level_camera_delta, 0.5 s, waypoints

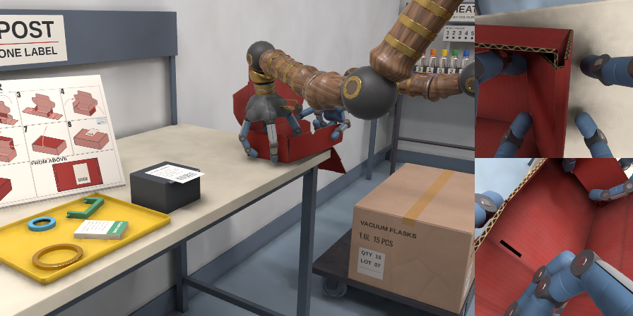R 252 361 1506, -59 53 -61, -72 0 69, 155, tips 0 -82 180, -25 0 111, 0 92 180, 17 0 147. L 104 380 1344, 13 98 15, 6 14 -99, 85, tips 0 52 179, 53 0 179, 0 -53 179, -52 0 179. Base. Camera 1264, 0 29 96, 100 0 0

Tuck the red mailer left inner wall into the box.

R500500500500500500485t500506500i500500502m500492501r504500496 L501479500504500508499t500500500i497500499m500500500r500500500 B500500500
